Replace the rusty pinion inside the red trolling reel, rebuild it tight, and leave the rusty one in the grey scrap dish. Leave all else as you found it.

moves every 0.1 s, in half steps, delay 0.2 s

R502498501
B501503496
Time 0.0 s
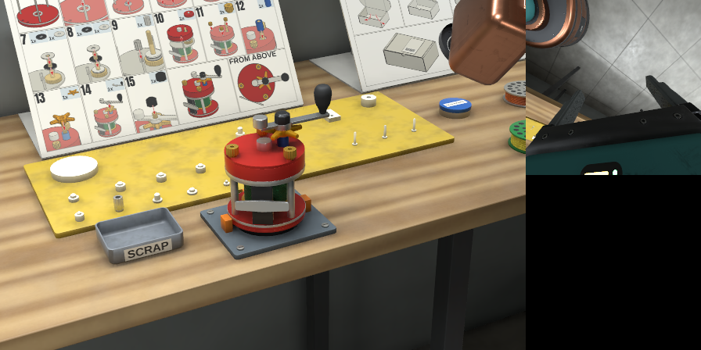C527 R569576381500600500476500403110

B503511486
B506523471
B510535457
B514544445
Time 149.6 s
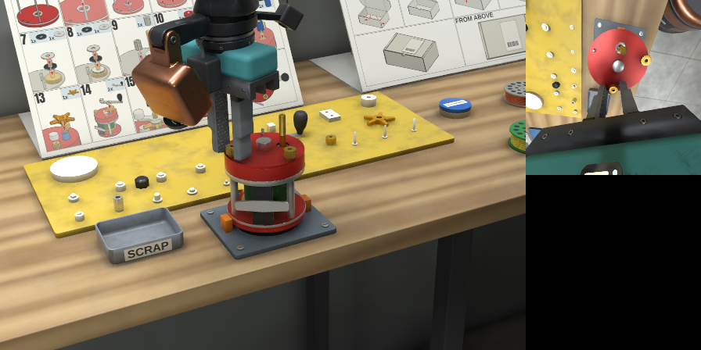C527 R487602465501600500551499414023

R503498499502654501500
R502498499502654500500
R502496500500654500500
R502496500500654500500
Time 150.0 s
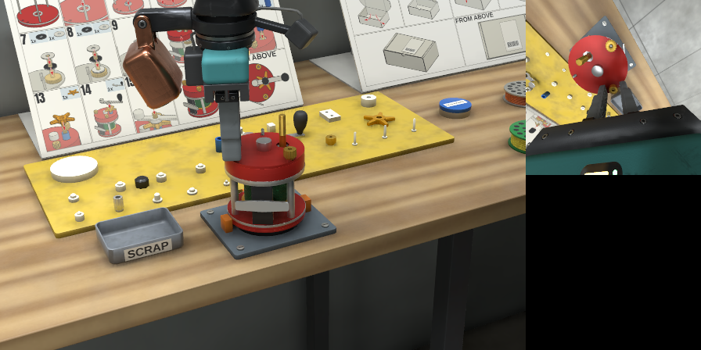C527 R487603465500600500482500402023

R503496501501652502500
R503498501501652502500
R503498500501652501500
R503498499500654500500
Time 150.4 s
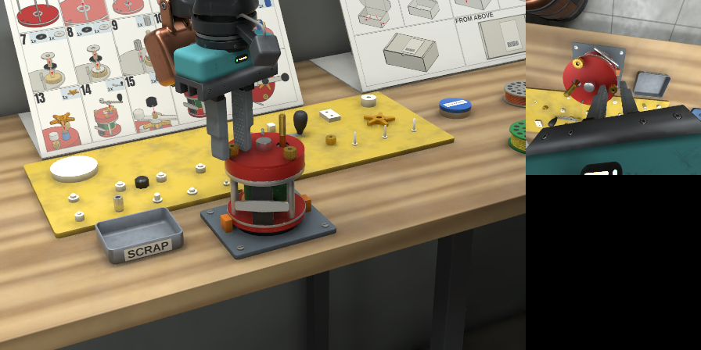C527 R487602465500600500416500446023

R503498499500654500500
R502496498500654500500
R502496500500654500500
R502496500500652500500
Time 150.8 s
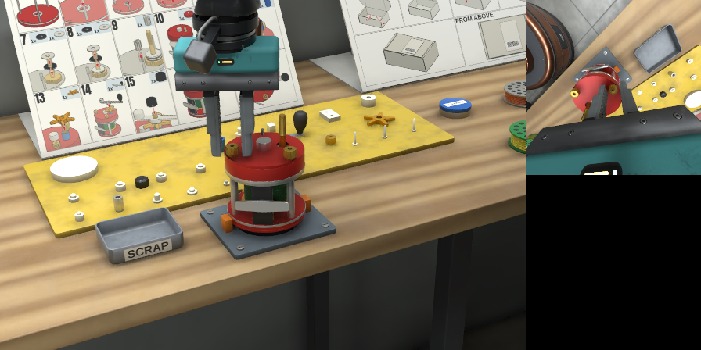C527 R487603465500600500406500534023

R503498501500652500500
R503498500500652500500
R503498500500626500500
R503496499500582500486
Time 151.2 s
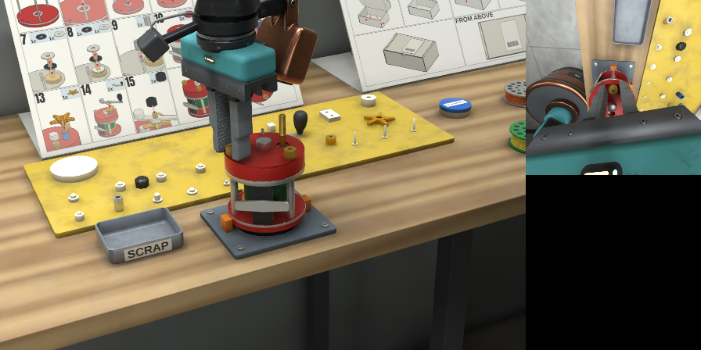C527 R487602465500600500451500587023

R502496501500512500500
R502496500500440500500
R502496500500388500500
R502496501500360500500
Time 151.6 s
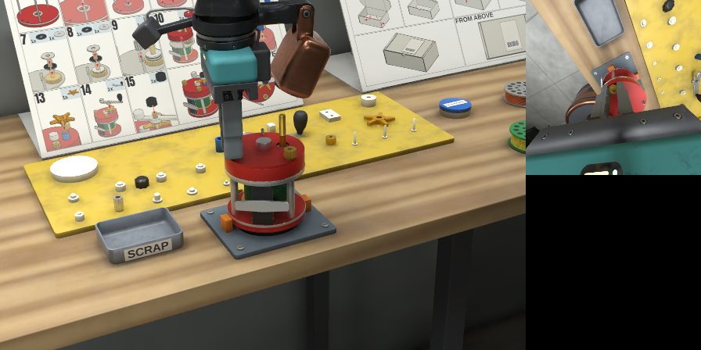C527 R487602465500600500473499596014

R503496499500350500500
R503496500500346500500
R503496500500344500500
R503496501500344500500
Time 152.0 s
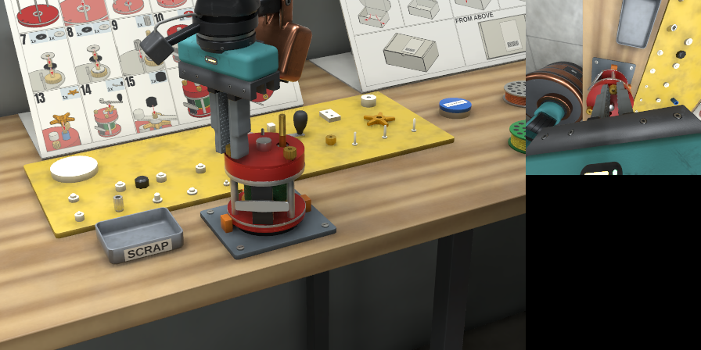C527 R487602465500600500414500551014

R503496501500344500500
R502496500500344500500
R502496500500344500500
R502496501500344500500
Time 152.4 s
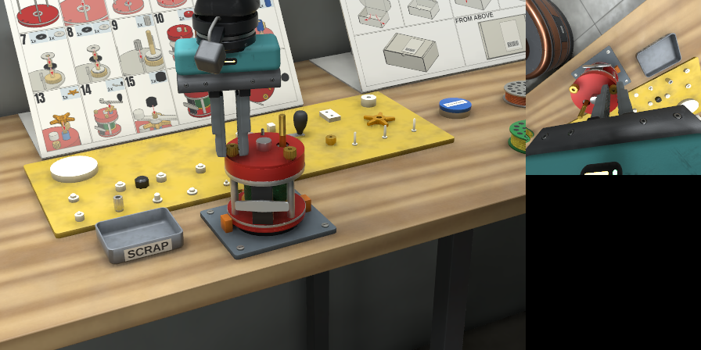C527 R488602465500600500404500471014

R502496501500344500500
R502496501500344500500
R502498499498344501500
R502498499498346501500
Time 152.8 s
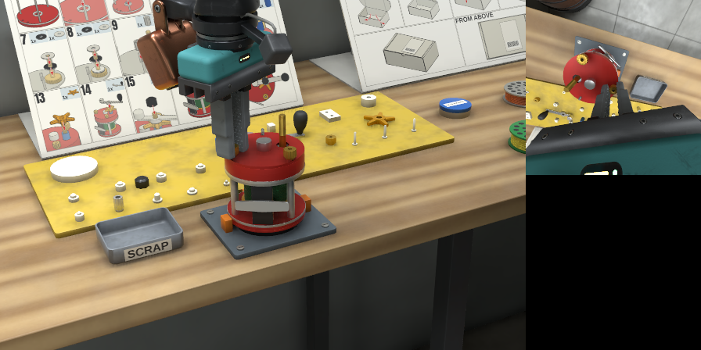C527 R488602465500600500457500410014

R502498500498346500500
R502498500498344500500
R502498500498344500500
R502498501500344500500
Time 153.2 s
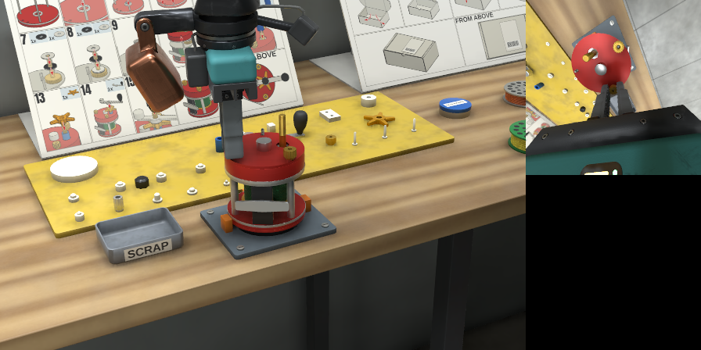C527 R488602465500600500537500407014

R501498498500344500500
R501496499500344500500
R502496499500344500500
R502498499500344500500
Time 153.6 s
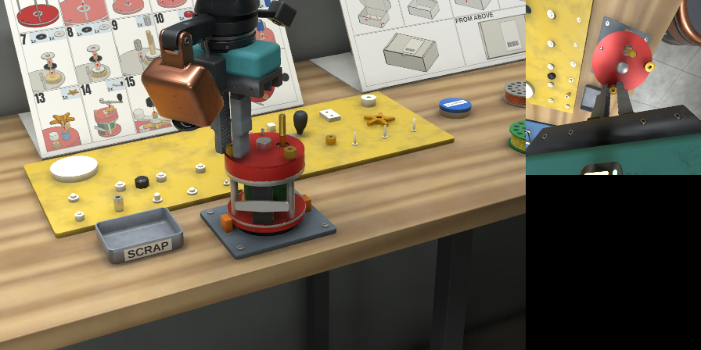C527 R488602465500600500594500465014

R502498500500344500500
R502496500500346500500
R502496499500374500500
R503498499500418500500
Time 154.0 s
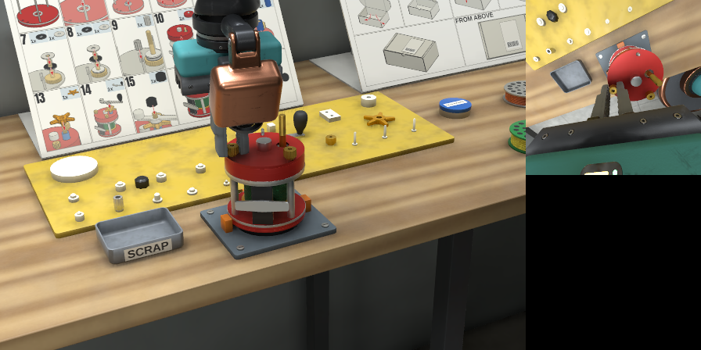C527 R487602465500600500584500554014

hold
hold
hold
hold
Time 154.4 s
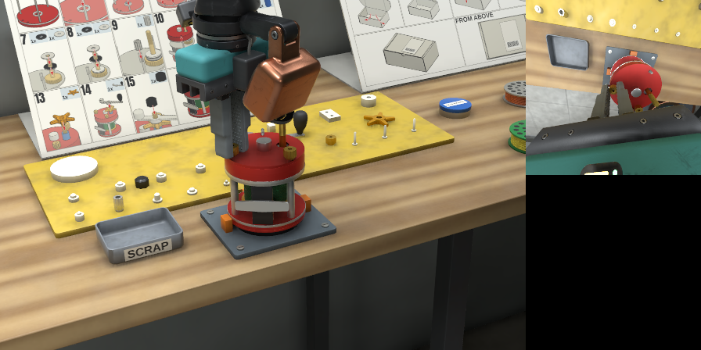C527 R487602465500600500568500573014

R503498500500506500510
R503498500500544500500
R503496500500590500500
R503496500500626500500
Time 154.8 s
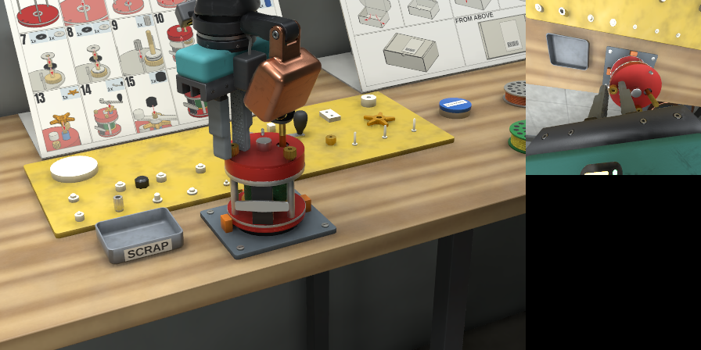C527 R487602465500600500571500570024

R503496500500644500500
R503498499500650500500
R502498501500652500500
R502498500500654500500
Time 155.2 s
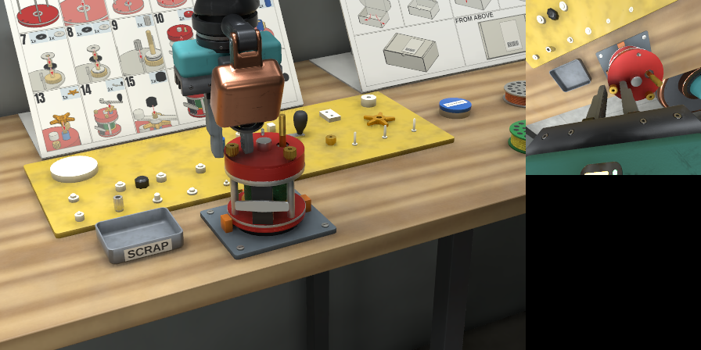C527 R488602465500600500600500508024

R502496500500654500500
R502496499501654502500
R502496499501652502500
R503498500501652501500
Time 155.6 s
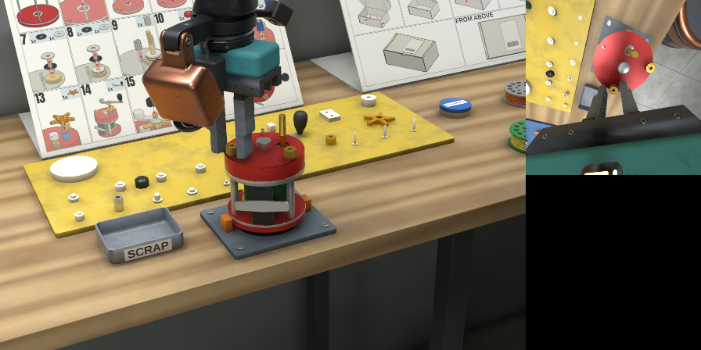C527 R487602465501600500567500426024

R503498500500652500500
R503498499500654500500
R502496499500654500500
R502496500502654500500
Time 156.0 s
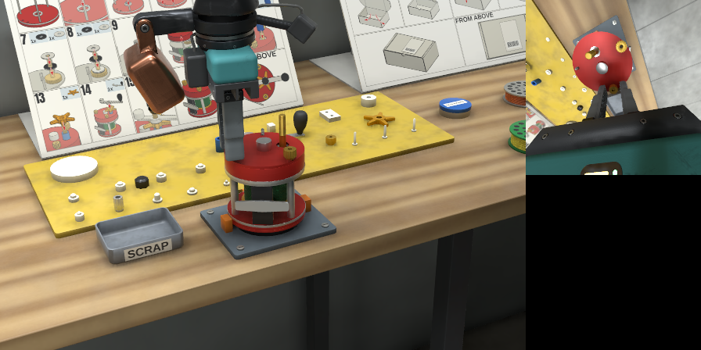C527 R487602465501600500492500400024

R502496500502654502500
R503498501501652502500
R503498501501652502500
R503498500500652500500
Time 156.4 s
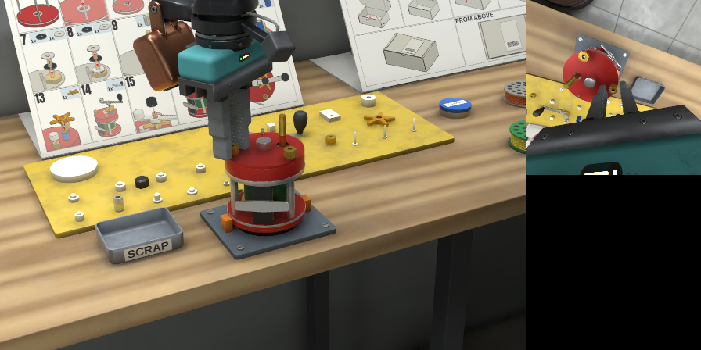C527 R487602465500600500429500430024

R503498499500654500500
R503496499500654500500
R502496500500654500500
R502496500500652500500
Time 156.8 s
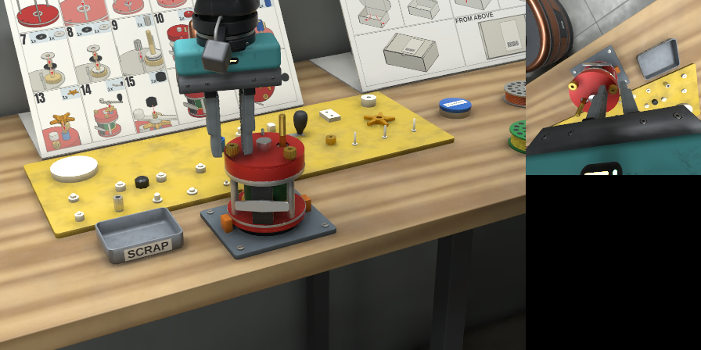C527 R487602465500600500401500514024

R502498500500652500500
R502498499500654500500
R503498500500654500500
R503496500500626500500
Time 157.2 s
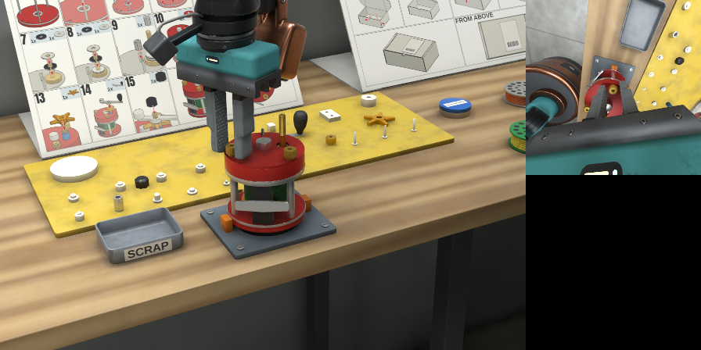C527 R487602465500600500434500575024

R504496500500580500485
R502496501500510500500
R502498500500440500500
R502498500500388500500
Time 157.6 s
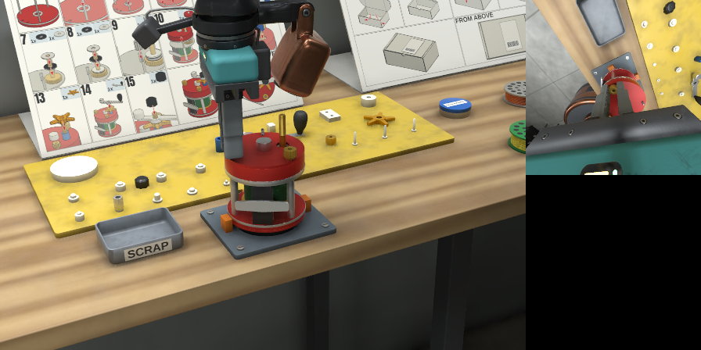C527 R487602465500600500478500597014

R502498501500360500500
R503498499500350500500
R503498500500346500500
R503498500500346500500
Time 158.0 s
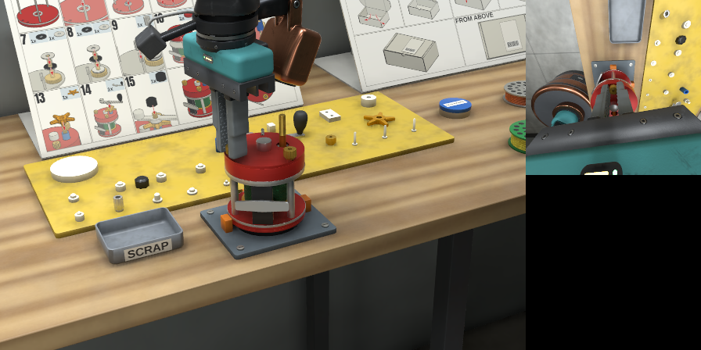C527 R487602465500600500426500567014

R503498501500344500500
R503498501500344500500
R502498500500344500500
R502498500500344500500
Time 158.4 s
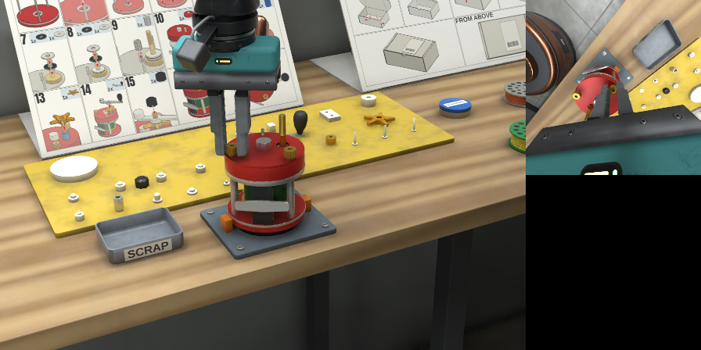C527 R488602465500600500400500491014

R502498501500344500500
R502498501500344500500
R502498501499344502500
R501498502498344501500
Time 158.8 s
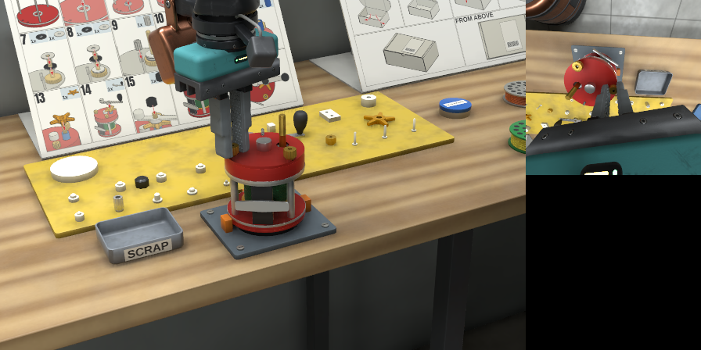C527 R488602465500600500448500415014

R500498500498346501500
R502498500500346500500
R502498500500344500500
R500498500500344500500
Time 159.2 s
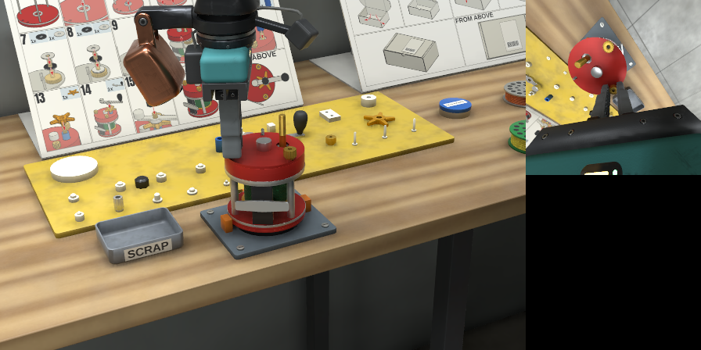C527 R488602465500600500517500401014

R500498500500344500500
R501498498500344500500
R501498499500344500500
R502498499500344500500
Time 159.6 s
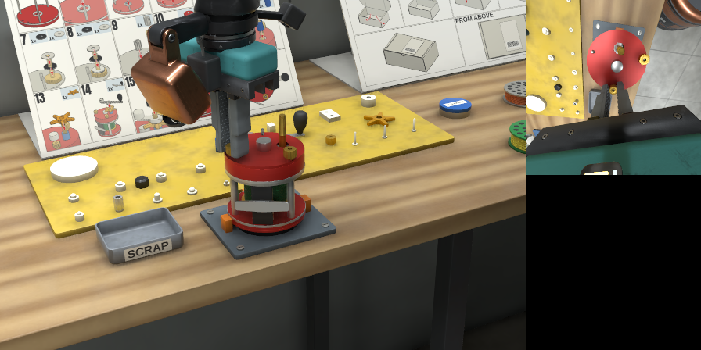C527 R488602465500600500584500446014

R502498499500344500500
R502498500500344500500
R502498500498346500500
R502498499498374499500
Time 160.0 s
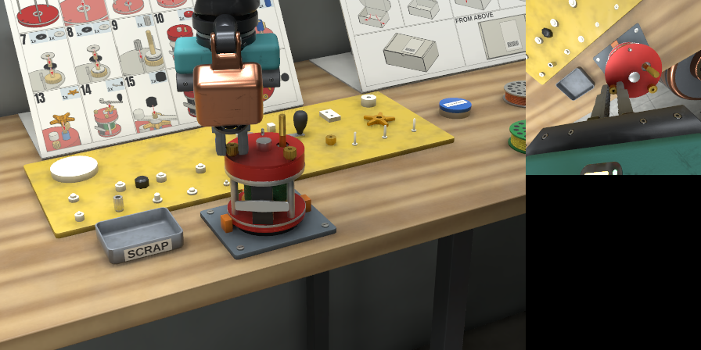C527 R487602465500600501593500536014

R503498499500418500510
R503498500500488500500
R503496500500558500500
R503496500500610500500
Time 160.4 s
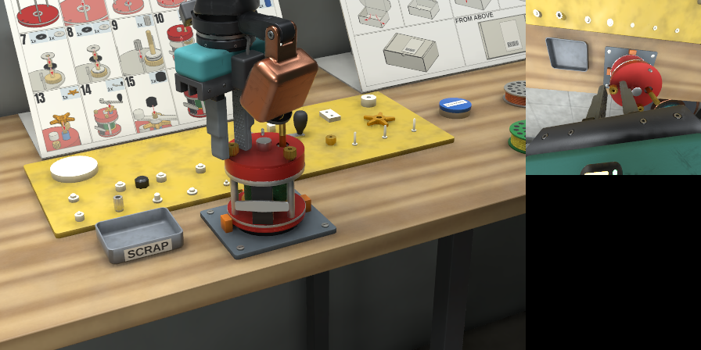C527 R487602465500600500572500569024

R503496500500638500500
R503498499500648500500
R503498499500652500500
R502498500500652500500
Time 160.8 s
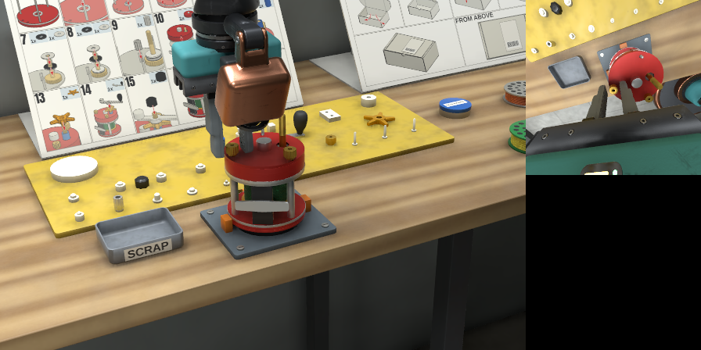C527 R487602465500600500599500516024

R502496500500652500500
R502496500500652500500
R503496501501654502500
R503498500501654502500
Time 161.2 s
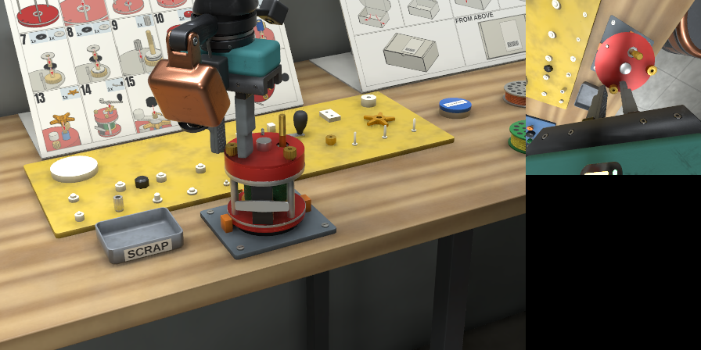C527 R487602465501600500580499440024

R503498500502654501500
R503498499500654500500
R503496499500654500500
R502496500500652500500
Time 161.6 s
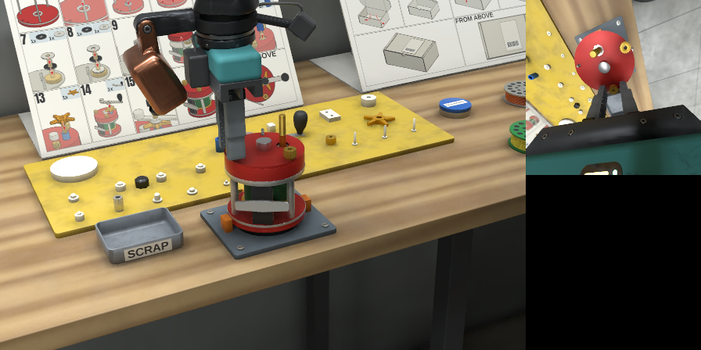C527 R487602465500600500510500401024

R502496500500652500500
R502498499500652500500
R502498499500654500500
R503498500503654500500
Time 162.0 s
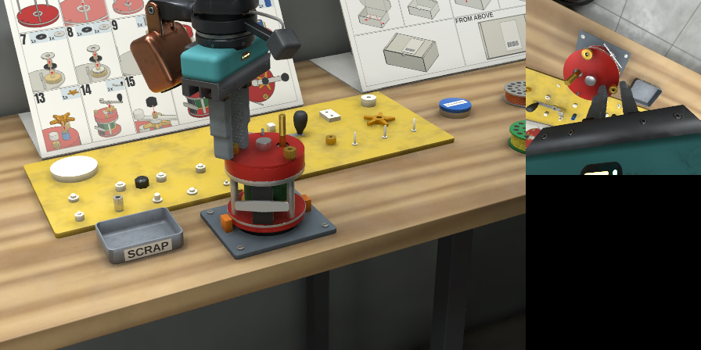C527 R487602465500600499435500424024

R503496500503654500500
R503496499502652501500
R502496499500652500500
R502498500500652500500
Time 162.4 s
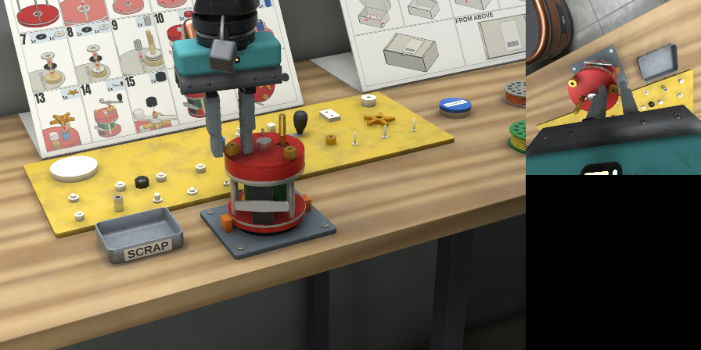C527 R487602465500600500400500506024

R502498502500654500500
R503498501500654500500
R503498501500654500500
R503496500500640500500
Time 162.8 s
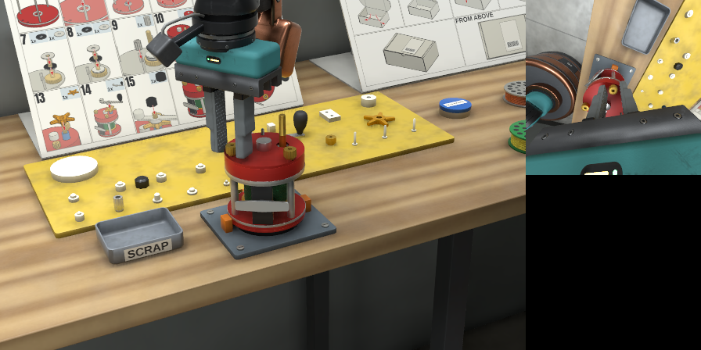C527 R487602465500600500436500577024

R503498499500600500500
hold
hold
hold
